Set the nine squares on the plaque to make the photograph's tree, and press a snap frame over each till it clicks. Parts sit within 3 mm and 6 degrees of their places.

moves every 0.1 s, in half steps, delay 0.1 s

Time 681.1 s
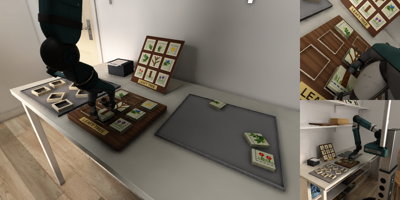C530 R463577360495600495560507580030t515515624i515576625m507543568e460436349

R503504500
R506502501
R504504499503500498500
R500504497508500494500
R498504497508500494500
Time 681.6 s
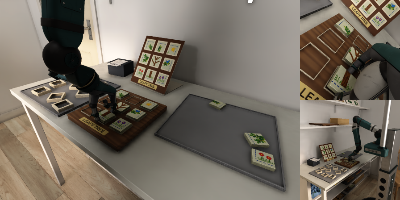C530 R464579360496600496560506580030t515514624i515575625m507543568e461438349

R496504498506500495500
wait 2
R500500500
hold
Rt499504500i501496500
R500502500t500501500i500499500
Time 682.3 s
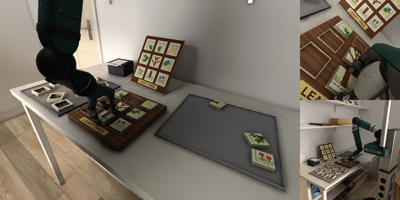C530 R464579360499600501560500580030t515514624i515576625m507543568e462441350

Rt500499500i500501500
Rt501497500i500503500
R500498500t500495500i500505500
R500494500t500493500i500509500m500500503
R500488500t500496500m500500505
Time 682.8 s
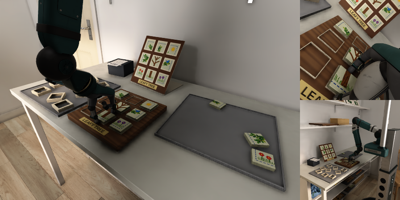C530 R464579360499600501560500580037t515510624i515580625m507543568e462441350

R500478500t500499500i500504500
R504470499500502500500m500500503
R528464497501510502500i500499500
R558464494502522503500
R597468490505534504500m500500501
